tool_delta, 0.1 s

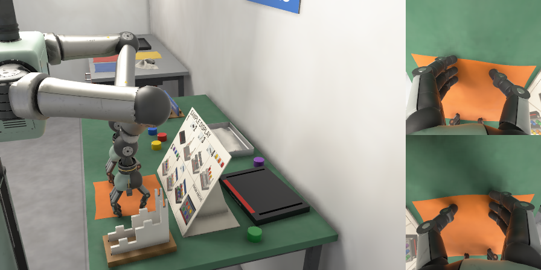R -241 780 1068, -1 100 -1, -96 -2 -28, 60, tips 0 -40 145, 23 38 146, 0 38 147, -23 38 146. L -299 779 1261, -1 100 -1, 96 1 29, 60, tips 0 40 145, 23 -38 146, 0 -38 147, -23 -38 147. Base. Camera 1617, 0 43 90, 100 -1 0

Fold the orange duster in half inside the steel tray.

R500501503498500500485t500509500i500492500m500491500r500491500 L500500503500500500485t500491500i500509500m500509500r500509500 B500500500
